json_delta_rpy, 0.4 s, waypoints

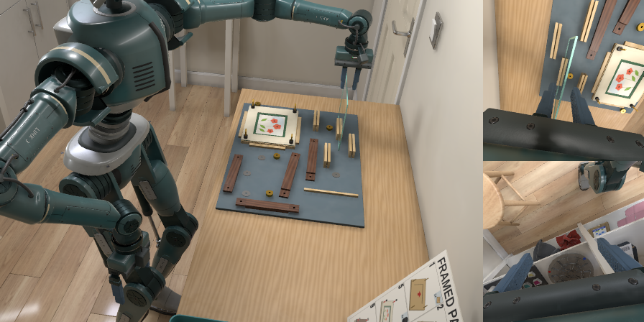R 222 -352 16, 0 -1 -100, 1 100 -1, 110. L 566 450 211, 0 0 -100, -98 -20 0, 26. Base. Camera 702 -1020 1003, -25 75 -61, 94 34 4

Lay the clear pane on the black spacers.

{"right": {"position": {"x": 0.3, "y": 0.1, "z": 0.0}}, "left": {"position": {"x": -0.7, "y": 0.7, "z": -30.6}, "rotation": {"roll": -0.5, "pitch": -0.1, "yaw": 0.0}, "grip": 0.25}, "base": {"forward": -0.1, "left": 0.1, "turn_left": 0.0}}
